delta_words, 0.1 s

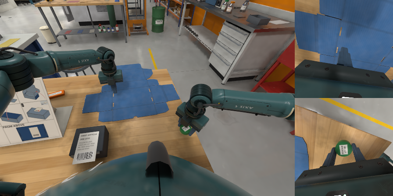R 170 478 262, 1 100 1, 65 0 -76, 48. L -181 457 482, 0 100 -1, 98 1 19, 0. Base. Head 4 47. Camera 529, 0 73 68, 100 0 0

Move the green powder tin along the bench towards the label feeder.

R left 5 near 7 ccw 1 close 10 L up 1 tipaway 0
